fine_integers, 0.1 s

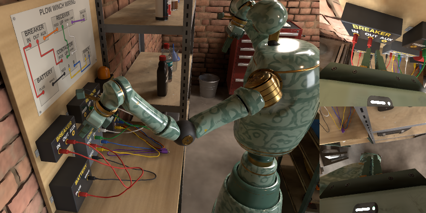R 263 -105 418, 32 12 -94, 35 -94 0, 6. L 578 586 297, 62 17 -77, 26 -96 0, 14. Base. Camera 64 1118 794, 35 -79 -50, -92 -40 0
26314,-10485,41832,-29868,-5332,-5309,610,57830,58640,29746,-28456,-3804,-10267,1366,0,0,0

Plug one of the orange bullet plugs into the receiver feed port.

26380,-10507,41806,-29863,-5331,-5308,805,56540,54031,30994,-28565,-3703,-10163,1366,14,8,-2
